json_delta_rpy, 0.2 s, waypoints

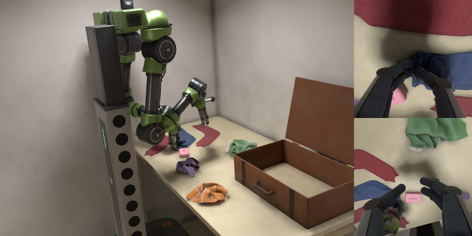R 347 -97 191, 17 1 -98, -30 -95 -6, 30, tips 0 -24 145, 12 23 146, -12 23 146. L 232 58 20, 0 0 -100, 78 62 0, 0, tips 0 9 147, 12 -8 148, -12 -6 147. Base. Camera -497 -1692 815, 38 87 -31, 90 -42 -9

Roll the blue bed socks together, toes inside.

{"right": {"position": {"x": -0.1, "y": -0.1, "z": 0.1}, "thumb": {"thumb_x": 0.0, "thumb_y": -0.4, "thumb_z": 0.2}, "middle": {"middle_x": 0.0, "middle_y": 0.1, "middle_z": -0.1}}, "left": {"position": {"x": 4.8, "y": 3.5, "z": 16.7}, "rotation": {"roll": -1.1, "pitch": 1.5, "yaw": 0.0}, "thumb": {"thumb_x": 0.0, "thumb_y": -19.9, "thumb_z": -10.0}, "index": {"index_x": 0.0, "index_y": 17.0, "index_z": -8.0}, "middle": {"middle_x": 0.0, "middle_y": 14.0, "middle_z": -6.7}}, "base": {"forward": 0.0, "left": 0.1, "turn_left": 0.0}}
